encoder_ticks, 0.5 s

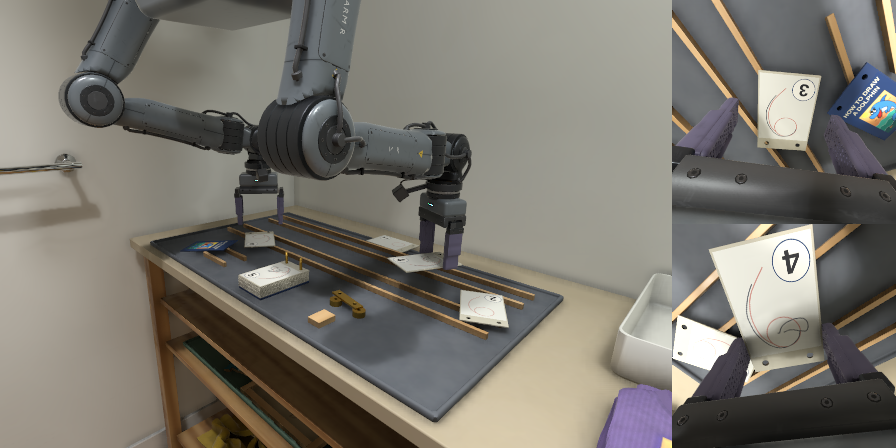R joints -20 1 -2 108 2 -88 27, 315 -240 84, 0 -1 -100, 45 89 0, 79. L joints -37 3 -3 119 -4 -81 58, 210 231 83, 0 0 -100, -77 63 0, 94. Torso joints 622. Base. Camera -378 -634 372, 68 68 -28, 71 -71 1
1823,2061,2022,3277,2075,1045,2354,79,1622,2080,2014,3399,2005,1123,2712,94,622,0,0,2048

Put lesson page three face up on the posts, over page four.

1757,2191,1757,3343,2121,1075,2493,71,1640,2038,2073,3387,2007,1117,2698,94,622,0,0,2048
